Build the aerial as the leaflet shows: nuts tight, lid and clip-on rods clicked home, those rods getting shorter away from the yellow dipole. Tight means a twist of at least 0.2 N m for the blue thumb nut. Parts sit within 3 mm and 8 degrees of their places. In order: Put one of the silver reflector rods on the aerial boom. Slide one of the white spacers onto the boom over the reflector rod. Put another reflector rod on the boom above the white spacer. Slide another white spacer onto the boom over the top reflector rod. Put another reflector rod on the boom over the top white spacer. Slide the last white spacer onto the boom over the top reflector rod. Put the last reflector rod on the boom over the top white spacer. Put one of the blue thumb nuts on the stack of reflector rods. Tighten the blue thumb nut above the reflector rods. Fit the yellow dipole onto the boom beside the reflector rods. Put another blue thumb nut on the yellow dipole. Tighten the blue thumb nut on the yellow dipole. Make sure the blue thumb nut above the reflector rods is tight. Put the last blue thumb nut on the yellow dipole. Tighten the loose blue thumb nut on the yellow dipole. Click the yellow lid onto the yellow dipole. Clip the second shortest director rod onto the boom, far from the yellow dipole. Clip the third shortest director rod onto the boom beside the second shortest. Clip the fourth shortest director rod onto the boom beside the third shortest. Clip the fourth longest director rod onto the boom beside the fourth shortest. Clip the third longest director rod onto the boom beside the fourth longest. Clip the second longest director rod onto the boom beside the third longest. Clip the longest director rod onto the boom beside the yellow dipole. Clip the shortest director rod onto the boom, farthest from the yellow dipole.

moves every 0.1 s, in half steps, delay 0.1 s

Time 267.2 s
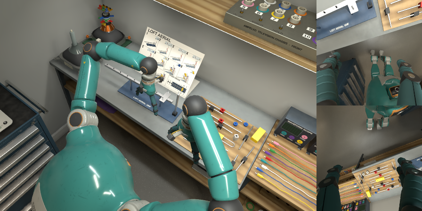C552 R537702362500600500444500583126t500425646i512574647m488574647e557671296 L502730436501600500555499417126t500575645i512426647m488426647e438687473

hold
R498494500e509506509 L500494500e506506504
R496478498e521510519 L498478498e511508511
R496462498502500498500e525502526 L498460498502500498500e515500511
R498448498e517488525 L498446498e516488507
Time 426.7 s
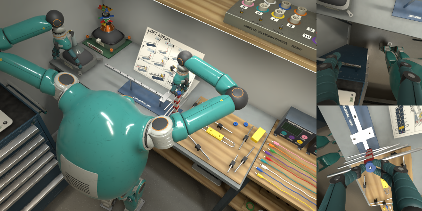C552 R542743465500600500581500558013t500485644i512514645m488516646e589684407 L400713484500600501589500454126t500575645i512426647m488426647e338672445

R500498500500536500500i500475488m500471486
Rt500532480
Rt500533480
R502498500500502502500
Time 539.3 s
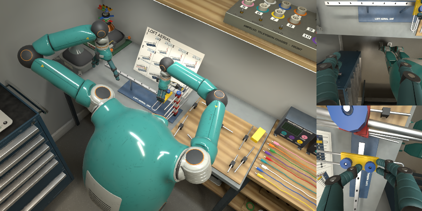C552 R524759471501600500473500404032t500475645i512524646m488523647e576702419 L450713470501600501580500440126t500575645i512426647m488426647e382672442

R498502498500390500500
R500500500500398500500
R500500500500436500500
hold
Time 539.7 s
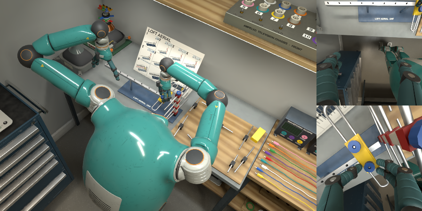C552 R523759471500600501551501414032t500475645i512524646m488523647e576702419 L450713470501600501580500440126t500575645i512426647m488426647e382672442

R500500500500496500500
hold
hold
Rt500504500i500496500m500496500
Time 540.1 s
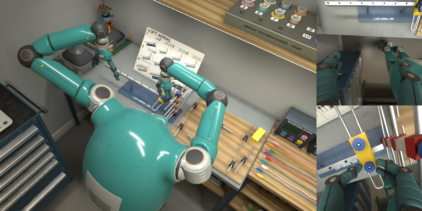C552 R523759471500600501560500420032t500475645i512524646m488523647e576702419 L450713470501600501580500440126t500575645i512426647m488426647e382672442

Rt500505500m500495500
Ri500496500m500495500
Rt500505500i500496500m500495500
Rt500505500i500496500m500495500
Ri500496500
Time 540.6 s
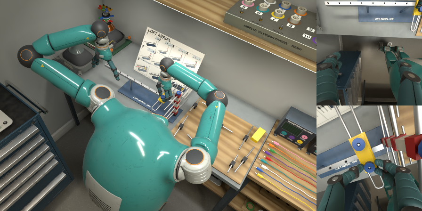C552 R523759471500600501560500420022t500480645i512520646m488518647e576702419 L450713470501600501580500440126t500575645i512426647m488426647e382672442

Rt500507498i500496499m500495498
Rt500521490i500486494m500483493
R500500500500508500500t500532481i500477489m500474487e502492500
R500500500500546500500t500528485i500482492m500478490e502492500
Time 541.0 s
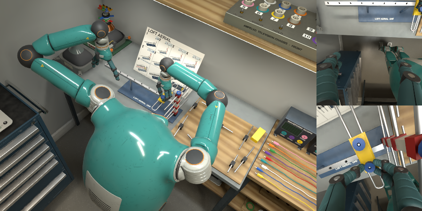C552 R523759471500600501560500420016t500482645i512515646m488516646e576702419 L450713470501600501580500440126t500575645i512426647m488426647e382672442

R502498500500588500500t500526487
R502498498500606500500t500523489i500485494m500481492
R502498498500610500500t500519492i500488496m500484494
R502498500500610500500e500496500
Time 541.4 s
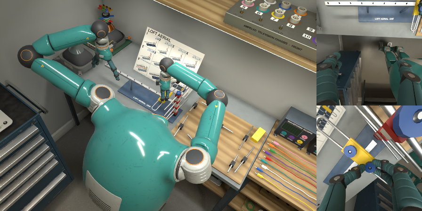C552 R523759471501600501510501400014t500484644i512514645m488515646e576702419 L450713470501600501580500440126t500575645i512426647m488426647e382672442

R502498500498612500500t500521490i500487495m500482493
R502498498498612500500t500519492i500488496m500484494
R502498498500610500500t500516493i500490496m500486494e502498498
R502498498500612500500t500515494i500491497m500486495
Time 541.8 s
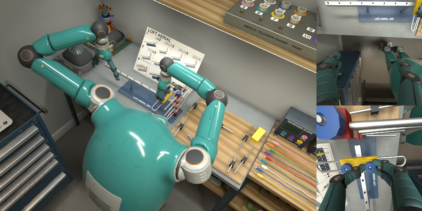C552 R524759471501600500433500425014t500484645i512514645m488516646e576702419 L450713470501600501580500440126t500575645i512426647m488426647e382672442

R502498498500612500500t500514494m500487495
R502500498500610500500t500516493i500490496m500485494e500498500
R502500498500610500500i500489496
R502500498498612500500t500517493m500484494
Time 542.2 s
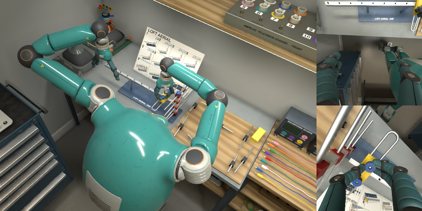C552 R524759471501600500400500498015t500484645i512515646m488516646e576702419 L450713470501600501580500440126t500575645i512426647m488426647e382672442

R502500500498612500500t500518492i500487495m500483493e500498500
R500498500498612500500
R500498500500612500500
R502500500500610500500t500517492i500488495
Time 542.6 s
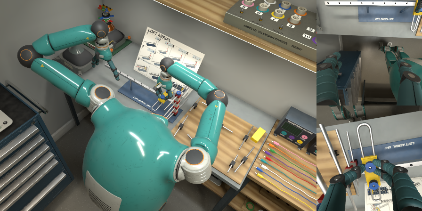C552 R523759471500600499432501573014t500484645i512515646m488516646e576702419 L450713470501600501580500440126t500575645i512426647m488426647e382672442

R502500500500612500500m500484494e502496500
R502498500498612500500
R502498500498612500500
R502500500498612500500
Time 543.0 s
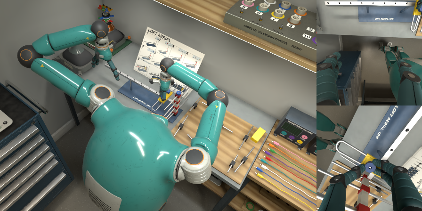C552 R523759470499600500507500600014t500484645i512515646m488516646e577702418 L450713470501600501580500440126t500575645i512426647m488426647e382672442

R502500500498610498500e500494500
R502498500498612498500
R502498500500612500500
R502498500500612500500
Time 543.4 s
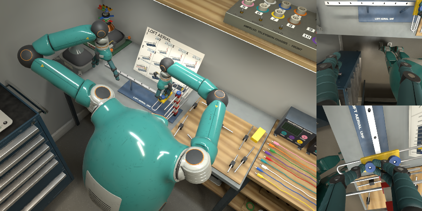C552 R523759471499600500578501562014t500484645i512515645m488515646e577701419 L450713470501600501580500440126t500575645i512426647m488426647e382672442

R502498500498612500500e500496500
R502500500498610500500t500519492
R502498500500604500500
R502498498500566500500
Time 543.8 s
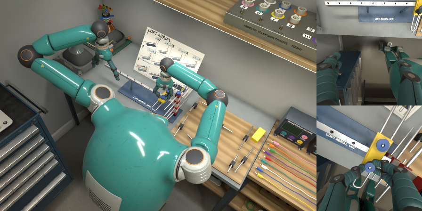C552 R523759471499600500599501484014t500483645i512514645m488515646e577701419 L450713470501600501580500440126t500575645i512426647m488426647e382672442

hold
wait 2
Rt500510496i500495498m500492497
Rt500499500i500499500m500499500
Rt500498500i500502500m500502500
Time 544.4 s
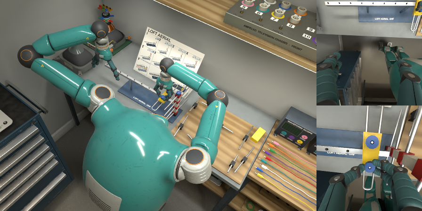C552 R523759471499600501590501456015t500483645i512514645m488515646e577702419 L450713470501600501580500440126t500575645i512426647m488426647e382672442

Rt500498500i500503500m500503500
Rt500498500i500504500m500504500
Rt500495499i500507500m500507500
Rt500495500i500506501
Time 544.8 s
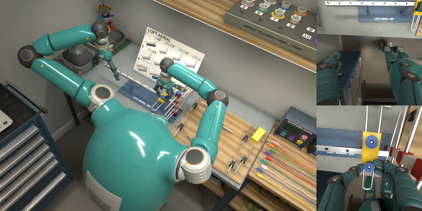C552 R523759471499600501590501456022t500479646i512517645m488519646e577702418 L450713470501600501580500440126t500575645i512426647m488426647e382672442

Ri500505501
Rt500499500
hold
R500500500500476500500i500501500
R500500500500432500500e498496500
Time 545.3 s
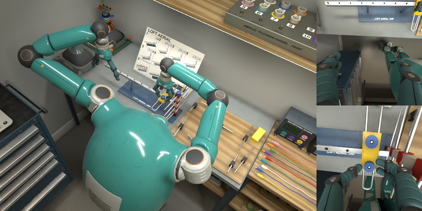C552 R523759471499600501590501457031t500475645i512523646m488524646e577702418 L450713470501600501580500440126t500575645i512426647m488426647e382672442

R498500500500402500500
R500500498502390500500
R500502498502390500500
R502500498500390500500e500496500
